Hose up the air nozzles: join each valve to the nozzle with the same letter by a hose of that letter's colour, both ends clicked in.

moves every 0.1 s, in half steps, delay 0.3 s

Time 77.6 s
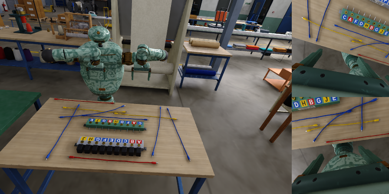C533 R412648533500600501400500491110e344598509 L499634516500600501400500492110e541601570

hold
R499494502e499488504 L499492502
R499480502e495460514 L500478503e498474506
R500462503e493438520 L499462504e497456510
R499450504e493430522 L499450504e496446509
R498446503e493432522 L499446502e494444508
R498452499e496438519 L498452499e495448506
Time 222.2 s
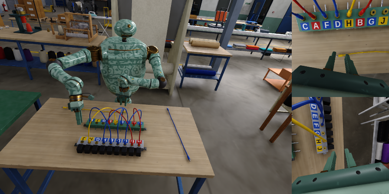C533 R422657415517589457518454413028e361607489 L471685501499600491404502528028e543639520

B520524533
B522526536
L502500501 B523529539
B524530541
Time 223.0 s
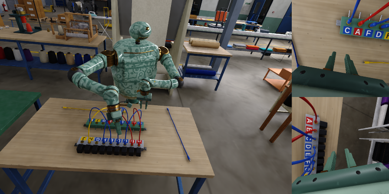C533 R486657401526589461536454419028e411607461 L516685496501600491400502508028e581639530

B524530540
B522528538
B521525535
B519522531
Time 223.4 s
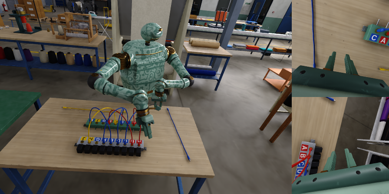C533 R525658399530589465546454424028e443607449 L543685497502600491400502495028e603639540

B516520527
R497498500 B513516522
B510512517
B507508511
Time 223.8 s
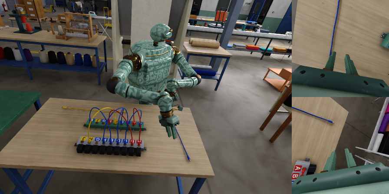C533 R555658402534589468553454429028e468607443 L563685500503600491401502485028e619639549

B504504506
hold
hold
hold
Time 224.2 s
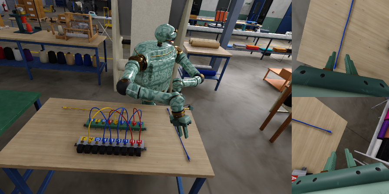C533 R566657403535589470556454431028e478607441 L571685503503600491402502481028e624639553

hold
R503500500499498502500 L500500503502500501500
R512500491492492507500 L500506513510502503500
R522502484486486515500 L499510524522502504500
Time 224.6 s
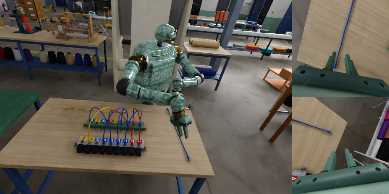C533 R566657403535589470556454431028e478607441 L570685503503600491402502481028e624639553

R532506487482478521500 L495516544534502505500
R536514495475470526500 L490520560541502508500
R539528504473468530500 L488522566544502508500
R540542510473470530500 L489524564542502507500
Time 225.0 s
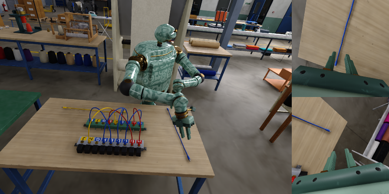C533 R570658401530589465567455442028e485607440 L570688508501600507401502483028e624637551

R539556512473470530500 L491526558540502507500e488512496
R539564514473468530500 L492526551538502506500
R534574518473468530500 L493526542535502506500
R528578519472470527500 L494524535532502507500
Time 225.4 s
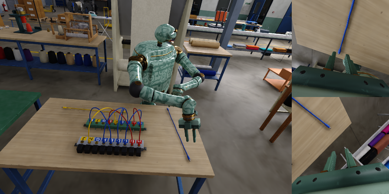C533 R579667402519586453588464469028e498611441 L568693522496592538401501485028e623637550

R522584517474468528500 L496520529530502507500
R515584514474468528500 L497516520525502504500
R507572510476474525500e536534519 L499512512520502503500
R502556507481480518500e525526516 L498508506515502504500
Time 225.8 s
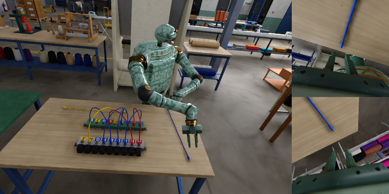C533 R586685405513579440598482498028e510620445 L566698530492580560401500487028e619640549

R500538503488486513500e516520512 L499504504509500502500
R498526503493490510500 L500502503506500499500
R499512502
L500500500
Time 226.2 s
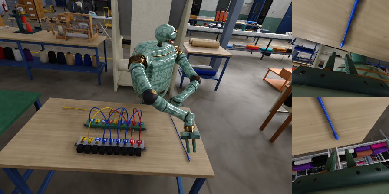C533 R587698406512572431599498515028e516626449 L566701531491571569401500488028e616641547

hold
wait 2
R499498502
hold
R497498500
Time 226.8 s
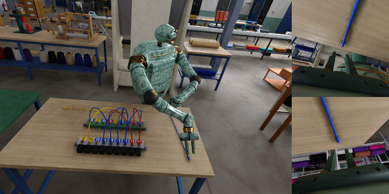C533 R587700407512571431598500518028e517627449 L566701532492571570401500488028e615641546

hold
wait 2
R499514504498500499500 L498516503500498500500
R499532504 L496532505500496500500
R499538504 L498538506
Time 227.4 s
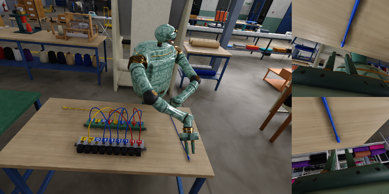C533 R587700406512571431598500517028e516627449 L566701532492571570401500488028e615641546

R500534503 L499536504500498500500e486530515
R499530504500502500500 L498530503
R499522502 L499522502
R499518502 L500516500
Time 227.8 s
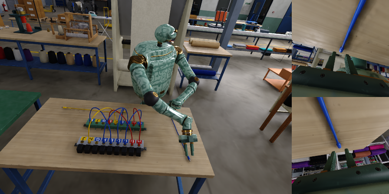C533 R587707407512571430598500517028e518631451 L566708532490570570401500486028e613646548

R500512500 L500512500
hold
hold
hold
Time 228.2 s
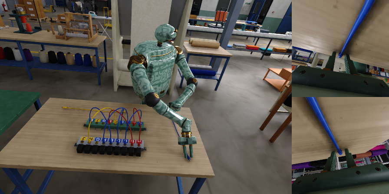C533 R587711407512570430599500516028e520634453 L566711532489570570401499486028e611648549

hold
R500502500500498500472 L500510500497500498472
hold
hold
L504510501498500499500
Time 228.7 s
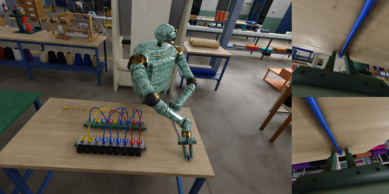C533 R586711407512570430599500516028e520634453 L566711532489570571401499486028e611648549

hold
hold
R501484498508508496500 L504494501491498496500
R503460500516514489500 L506474499485498494500
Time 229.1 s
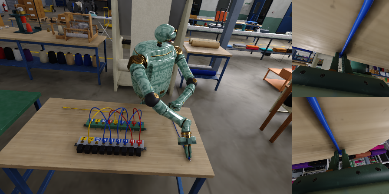C533 R587711407513570430599500517010e520634453 L565711532489570571401499486011e611648549

R507428498520522483500 L505444494478496493500
R508408496526528479500 L504426488473494490500
R514398495529530474500e485442476 L507418480470494490500e542448501
R518396493529530474500 L512418471470494490500e536448499
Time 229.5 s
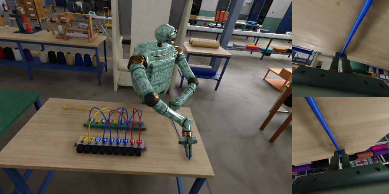C533 R587706407512575434599493510010e517629450 L566708532491576564401501485011e617644550

R522392491529530474500 L517420460470494490500e529442494
R523392492531530476500 L520422453470494490500e524438491
R526392492530530477500 L522422444468494489500e520438490
R529396492528530476500 L525426436467494488500e513444490
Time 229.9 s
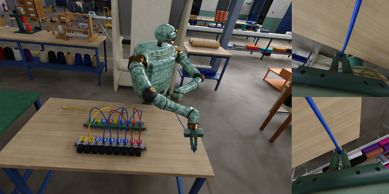C533 R591680406514586451594473481010e514617446 L569688525495591542402505478011e626632550

R533396492529530474500 L531428426464494488500e509448492
R535400496529530474500 L534432418464494488500e505456494
R539410502528530476500 L537440410462492487500e499470492
R541422506526528475500 L537450408462492487500e496484492
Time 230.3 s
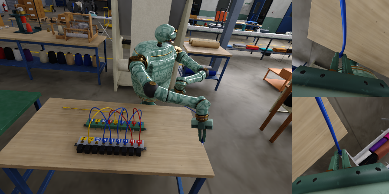C533 R597660404520591465583465457010e518607446 L574673513501598521404507473011e629619548

R534448508523524480500 L533466420468494489500e492498491
R526468509516518485500 L526480439474496491500e492506494
R514484505509510492500 L514492468e496510499
L503498492494500498500
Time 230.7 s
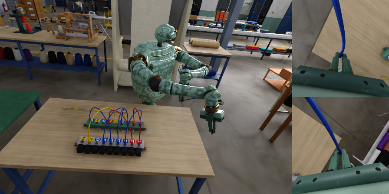C533 R605641405532593479564463433010e525600450 L582661494510599494406507466011e628615546

L497500500498500499500
hold
hold
hold
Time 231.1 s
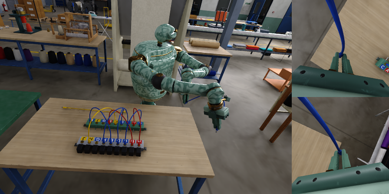C533 R608638405535592483558464426010e527599450 L584660488513598485407507464011e628616546

L500500503 B499499499
B497497497
B494493493
B490488488
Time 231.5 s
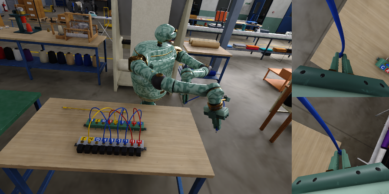C533 R608639405535592483558464427010e526599450 L584660487513598486407507464011e628616546

B486484484
B482481481
B479478478
B477475475
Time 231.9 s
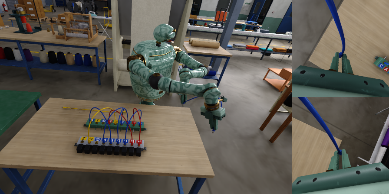C533 R599639403534592482556464425010e516599450 L577660486513598485406507466011e621616542

B474472471
B472469468
B470467466
B468465465
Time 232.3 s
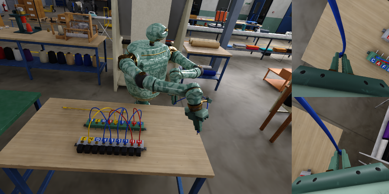C533 R568639397533592479549464421010e492599451 L554660481511598484404507474011e603616535

R500498503 B466464464
B466464463
B466464462
B466464463
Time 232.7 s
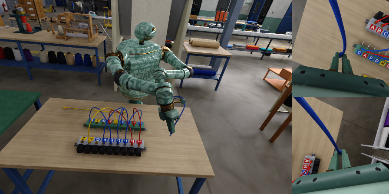C533 R534639393531592476542464416010e459599455 L528660479510598483402507483011e579616527

B466464464
B467465464
B469466465
B471468468
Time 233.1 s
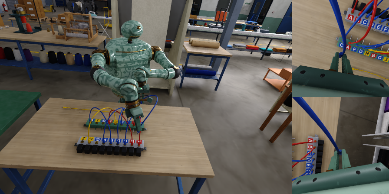C533 R492639394528592473532464412010e425599463 L495660479508598482400507495011e551616521

B473471471
B475473473
B478476475
B481480479
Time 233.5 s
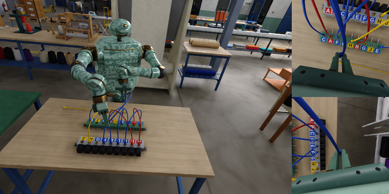C533 R450639398525592470522464409010e395599474 L463660483506598481400507506011e527616518

B484483483
B488487487
B492491491
B496495494
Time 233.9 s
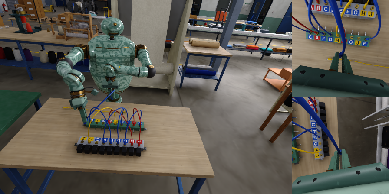C533 R426639404523592468515464408010e376599482 L445660487505598481401507513011e511616518

hold
hold
hold
hold
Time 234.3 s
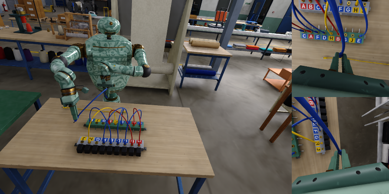C533 R419639406522592468514464408010e371599485 L440660489505598481401507515011e507616518

hold
R509494514502506491500 L492496481492498501500
R524494525504514481500 L486496459480496503500
R536516529509522472500 L481510438470496507500
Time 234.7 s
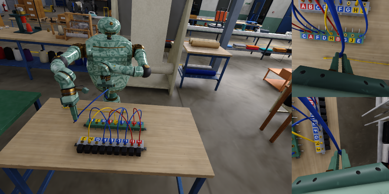C533 R420639405522592468514464408010e372599485 L440660488504598481401507515011e507616518

R546544529512526464500 L485530424461494508500
R546576532512528464500 L489550432460494507500
R538596533512526467500 L490562453464494505500
R529606534511522468500 L490566473469494504500
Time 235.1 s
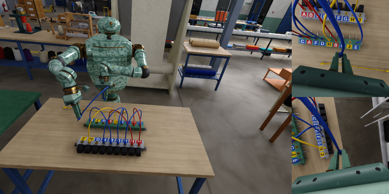C533 R426641410532589468496468405010e364604485 L437661478502594465401506510011e504623519

R520606533509520472500e468566516 L492566487474496505500
R516610529509522472500e471564518 L495568496476498505500
R511606526509522472500 L499564502479498504500
R506594519509520474500 L499556504482496504500
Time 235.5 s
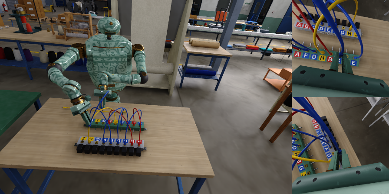C533 R433662417548582469471481406010e357619488 L434675468501583444400503504011e503636523

R502574511507516478500 L501544506486498502500
R499552504505512484500 L501530506490500500500
R499534502503508490500 L500518503494500501500
R499518502 L499508502
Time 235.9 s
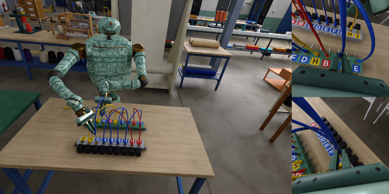C533 R435684421558574466454495411010e354632492 L434688468500574432400500501011e504644527

L500502500
R497504500500500500500
hold
hold
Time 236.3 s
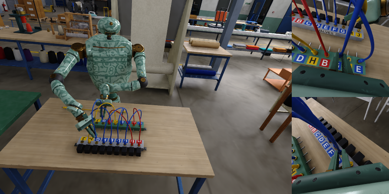C533 R435690422561570464450500414010e354635493 L434692469499571430400500501011e504646528

hold
hold
L501498498
hold
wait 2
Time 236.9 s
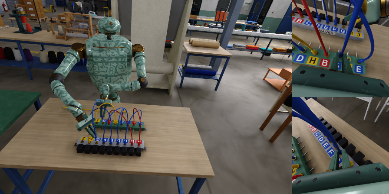C533 R435690422561570464449500414010e354635494 L434692469499571430400500501011e504646528

R502510497 L501510496
R505520494 L503522492
R503524492 L502526494
R501526496502500501500 L500524497
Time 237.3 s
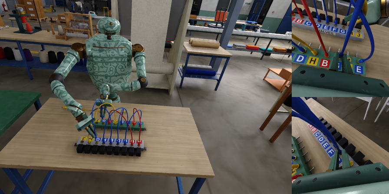C533 R436691422561570464449500414010e354636493 L434693468499571430400500501011e504646528

R497524498 L498516499
R494520498 L500510500
R493516500 L500508500
R493516500 L500510497
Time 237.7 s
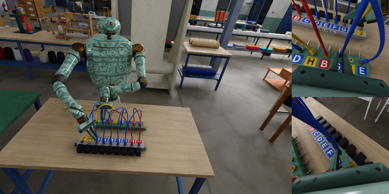C533 R437694421561570464450500414010e358638494 L435697467499571430400500501011e503647529

R491518498 L498510499
R491518498 L500510500
L500510500500498500500
hold
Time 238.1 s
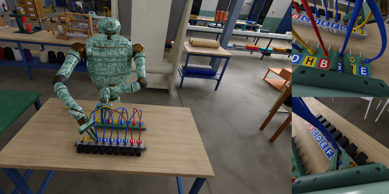C533 R437696421562570464450500414010e358639494 L435699467499571429400500501011e502648530

hold
R488506499
R488498499
R485496496
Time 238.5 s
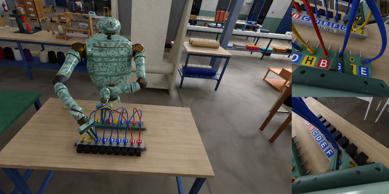C533 R437696421562569464449500414010e358639494 L435699467500570429400500500011e502649530

R485498494
R488502496
R491506496
R492510497
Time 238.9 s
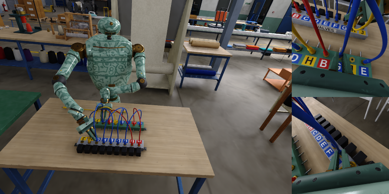C533 R436695421561570464450500414010e357638494 L435699467500570429400500500011e502649530

R491514498
R491516498
R491516498
hold
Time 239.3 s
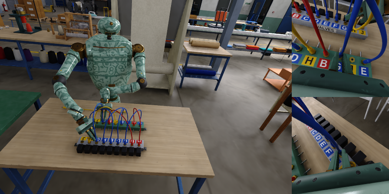C533 R436696421561570464450500414010e358639494 L435699467500570429400500500011e502649530

hold
R492512497
hold
hold
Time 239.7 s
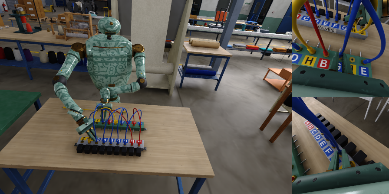C533 R436697421562570464450500414010e358639494 L435699467500570429400500500011e502649530

R491520498 L500516500
R490528497 L500524500
R490536497 L500530500e494502501
R490538497 L500534500
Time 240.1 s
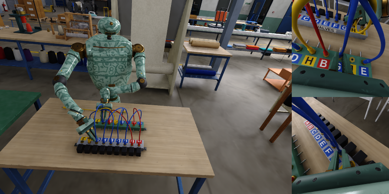C533 R436698421562570464450500414011e358640495 L435700467500570428400500500011e502649530

R488540499 L500536500
R488542499 L500538500
hold
hold
